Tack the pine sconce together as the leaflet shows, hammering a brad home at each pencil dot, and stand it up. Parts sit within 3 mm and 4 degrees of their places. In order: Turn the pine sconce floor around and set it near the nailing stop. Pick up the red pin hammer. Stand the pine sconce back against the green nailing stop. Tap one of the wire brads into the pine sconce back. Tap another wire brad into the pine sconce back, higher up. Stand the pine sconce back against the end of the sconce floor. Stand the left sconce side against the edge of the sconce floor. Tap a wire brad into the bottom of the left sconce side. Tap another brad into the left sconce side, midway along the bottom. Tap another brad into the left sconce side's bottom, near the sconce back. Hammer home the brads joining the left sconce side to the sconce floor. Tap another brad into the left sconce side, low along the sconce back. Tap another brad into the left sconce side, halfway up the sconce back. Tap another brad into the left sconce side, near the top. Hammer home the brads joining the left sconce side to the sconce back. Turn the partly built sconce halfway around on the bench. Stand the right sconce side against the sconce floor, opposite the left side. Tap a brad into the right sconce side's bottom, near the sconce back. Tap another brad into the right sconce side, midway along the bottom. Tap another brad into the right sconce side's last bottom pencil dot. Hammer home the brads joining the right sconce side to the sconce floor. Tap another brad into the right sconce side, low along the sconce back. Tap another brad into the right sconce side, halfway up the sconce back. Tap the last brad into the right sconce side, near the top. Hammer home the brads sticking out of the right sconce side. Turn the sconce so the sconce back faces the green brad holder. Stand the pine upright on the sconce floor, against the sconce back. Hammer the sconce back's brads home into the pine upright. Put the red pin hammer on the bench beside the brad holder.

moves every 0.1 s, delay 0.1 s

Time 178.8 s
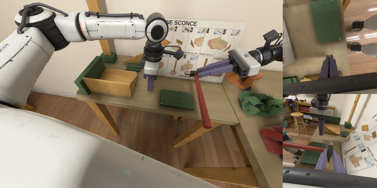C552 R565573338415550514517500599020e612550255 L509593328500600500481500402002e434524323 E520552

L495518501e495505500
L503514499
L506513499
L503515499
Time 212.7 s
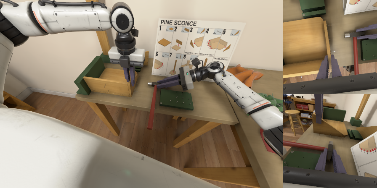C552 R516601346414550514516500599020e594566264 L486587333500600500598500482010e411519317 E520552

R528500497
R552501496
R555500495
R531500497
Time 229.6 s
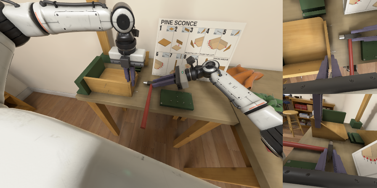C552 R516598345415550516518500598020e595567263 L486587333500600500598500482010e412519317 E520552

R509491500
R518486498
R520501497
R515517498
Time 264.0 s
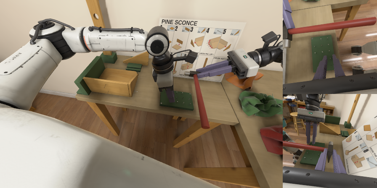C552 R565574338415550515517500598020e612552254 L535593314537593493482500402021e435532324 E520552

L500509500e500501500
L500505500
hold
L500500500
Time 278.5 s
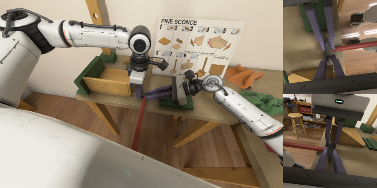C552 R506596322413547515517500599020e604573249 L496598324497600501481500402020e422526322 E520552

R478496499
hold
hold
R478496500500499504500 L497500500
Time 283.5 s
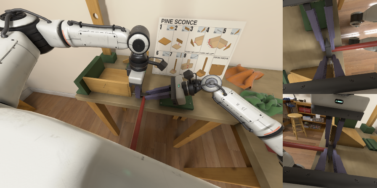C552 R505596322413547515517500599020e604573250 L495598324497600501481500402020e422526321 E520552

R503499498 L497501501
R506499498499499500500 L498501501
R507499499
L501500500
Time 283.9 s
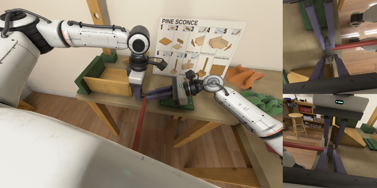C552 R507596321413547514516500599020e605573249 L496598324497600501481500402035e422526321 E520552

hold
R499500500
hold
hold
hold
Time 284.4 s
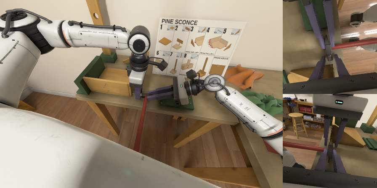C552 R507596322413548514516500599020e606573249 L496598324497600501481500402035e423526321 E520552

hold
hold
hold
R499499499
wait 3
R513490499499499499500 L503484499500500499500
R526479500499498498500 L505468498500500498500
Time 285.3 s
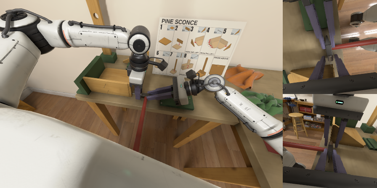C552 R507596321413548514516500599020e606573249 L496598324497600501481500402035e423526321 E520552

R532474506499498498500 L507462498499500498500e503482498
R531475515 L509464499499500498497e505482498
R526477534 L520470501499500495500e509489500
R521479547 L534479503498500491492e514496502
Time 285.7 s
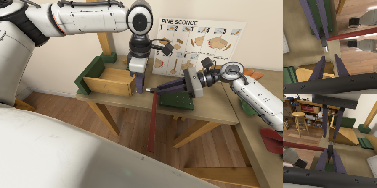C552 R520586324414550511513500599020e609566250 L499583323500600500481500402035e424519321 E520552

R524482544 L548488506497500487500e520502504
R533485532 L560493508497500484493e524508505
R545488513 L564496507497500483500e524509504
R554492498 L560499507497500483500
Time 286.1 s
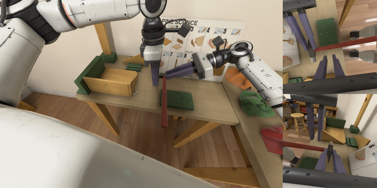C552 R532578342414550511513501599020e602558261 L519576326518598496481500402021e433520322 E520552

R559493491 L549510505498500487500
R560493489 L537523502499500492500
R560493489 L526533499
R555493489 L517535498501499498500
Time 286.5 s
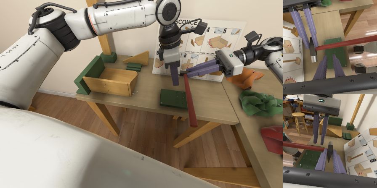C552 R557575339414550512514500599020e608553257 L541580328535593492481499402021e443526323 E520552

R533496493 L508523499
R510499498 L502508499
hold
hold
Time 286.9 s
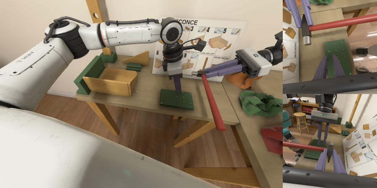C552 R573573336414550512514500599020e611549256 L546590327537593493481500402021e446531324 E520552

hold
hold
L500507501
L500514501
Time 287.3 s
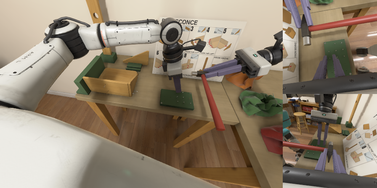C552 R572573336414550512514500599020e610549256 L546591327537593493481501402021e446531324 E520552

L500513500
L500509500
Le500500501
hold
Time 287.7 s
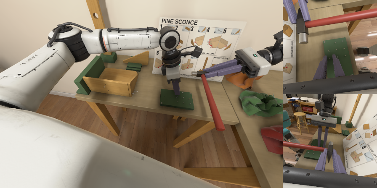C552 R572573336414550512514500599020e610549257 L546596327537593493481500402021e446534324 E520552

hold
L500500500500500500479
hold
hold
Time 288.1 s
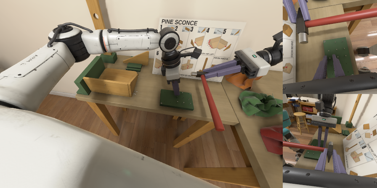C552 R572574336414550512514500599020e610549256 L546596327537593493481500402021e446534324 E520552

hold
hold
hold
L499489500
L496480499500500501500
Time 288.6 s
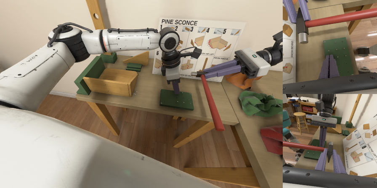C552 R572574336414550512514500599020e610549256 L546596327537593493481500402002e446534324 E520552

R500499499 L480483498501500507500
L464492498502500513500e491481499
L454496498503500516500e490481499
L451496497502500517500e488482498
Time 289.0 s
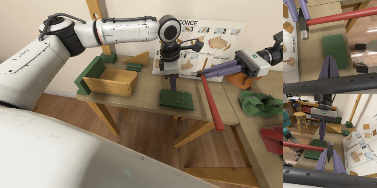C552 R572573336414550512514500599020e610549256 L537590327528596495482501402002e443528324 E520552

L451497497502500517500
L455500498502500515500
L463507500501500510500
L471516502501500506500
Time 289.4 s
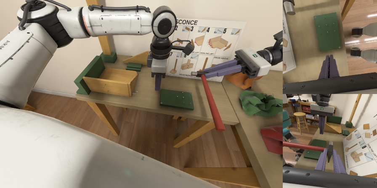C552 R572573336414550512514500599020e610549256 L516588326505600499481500402002e438522323 E520552

L478520503
L485520503
L494517501
L502514499
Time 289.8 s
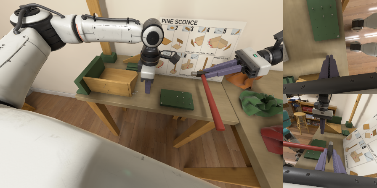C552 R572573336414550512514500599020e611549256 L506596327500600500481500402002e431525323 E520552

L506513498
L504515499
L503509500
hold
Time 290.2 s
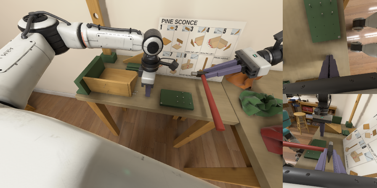C552 R572573336414550512514500599020e611549256 L508602326500600500481500402002e433528323 E520552

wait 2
L500500500500500500510
L500500500500500500506
L501500500500500500508
hold
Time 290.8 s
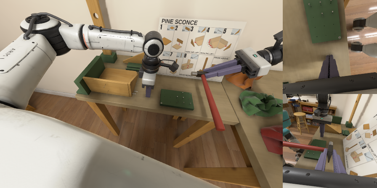C552 R572573336414550512514500599020e611549256 L508603326500600500481500402002e433528323 E520552

L500501500
hold
L498500500
L493499501e492496499
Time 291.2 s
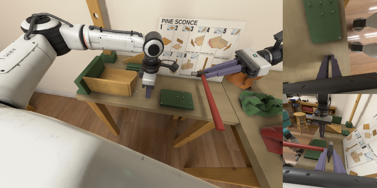C552 R572573336414550512514500599020e611549256 L508603326500600500481500402010e433528323 E520552

L488500502
L491501502
L497502501
hold
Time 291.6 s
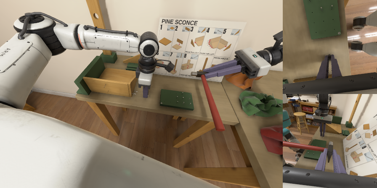C552 R572573336414550512514500599020e611549256 L505603327500600500481500402010e430528323 E520552

L500501500500500500490
hold
hold
hold
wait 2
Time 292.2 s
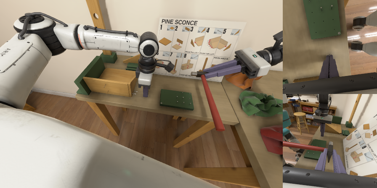C552 R572573336414550512514500599020e611549256 L505603327500600500481500402001e430528323 E520552

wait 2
L492488502
R497500498 L483474504500500501500
R481501491 L477467506500500502500
R464502483 L475466507500500503500
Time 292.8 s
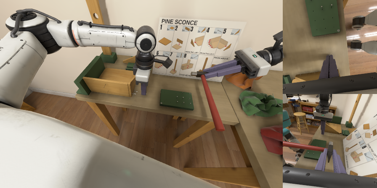C552 R572573336414550512514500599020e611550256 L501598328499600500481500402001e426526322 E520552

R454503477 L481474505
R448502474 L491489502
R446502473
R446503474
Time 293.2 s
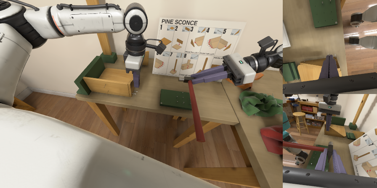C552 R553575327415551513515500599020e616558246 L493587330497600500481500402001e420522320 E520552

R449507478
R454513484
R460520493
R464526501
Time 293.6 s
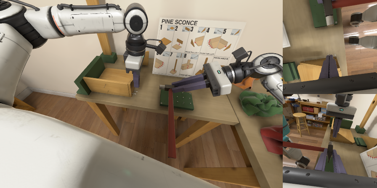C552 R530579318415551512514500599020e616563242 L493587330497600500481499402001e421522320 E520552

R475522503
R490509502
hold
hold
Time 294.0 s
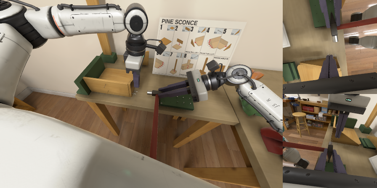C552 R520587318414550512514500599020e612568245 L493588330497600500481499402001e421522320 E520552

R499499500 L500500499
R492499502499501501500 L496502491
R484500505499502501500 L492504484e492498497
R480500505500502500500 L491504487
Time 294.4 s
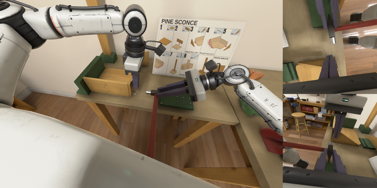C552 R517587319414550513515501599020e611568246 L492588327497600500481500402001e420522320 E520552

R481500505500502500500 L493502493
R485502504499501503500e495502504 L494501498
R491505502500501505500 L494500500
R496505501
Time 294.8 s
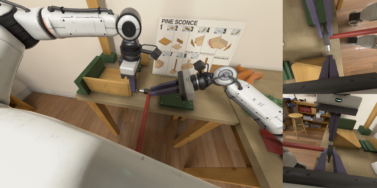C552 R510588321414548515517500598020e608569249 L489589325497600500481500402001e416521319 E520552

hold
hold
hold
R496499500
R491498501499500501500
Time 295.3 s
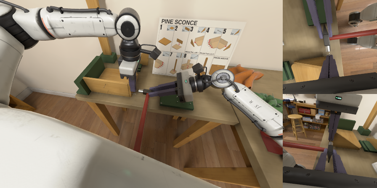C552 R509589321413547516518500598020e608570248 L489589325498600500481500402001e415521319 E520552

R488498501499500502500
R488498500
R486498500500500502500
R482498501500499503500
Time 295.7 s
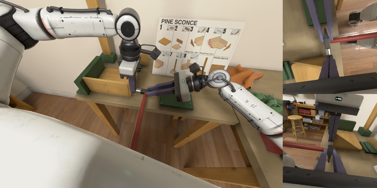C552 R506589322413546516518500598020e606570250 L489589325497600500481500402001e415521319 E520552

R482497500
L497500500
R486497499500500502500
R490498499
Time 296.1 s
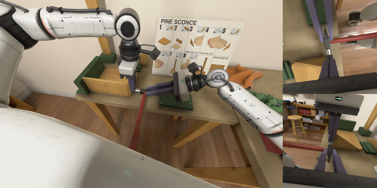C552 R505589322413546516518500598020e605570250 L488589325497600500481500402001e415521319 E520552

R491498499500499502500
R492498499 L497500500
L497500501500500501500
R491498499499500502500
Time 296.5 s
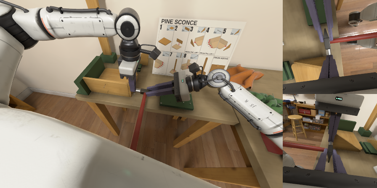C552 R506589322413546516518500598020e606570250 L489589325497600500481500402001e415521319 E520552

hold
hold
L499500500500500500500
hold
hold
hold
L499500500500500500533
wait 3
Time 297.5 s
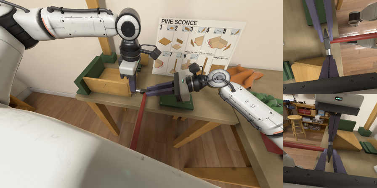C552 R506589322413546516518500598020e606570250 L489589325497600500481500402001e415521319 E520552

hold
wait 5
L498500500
hold
hold
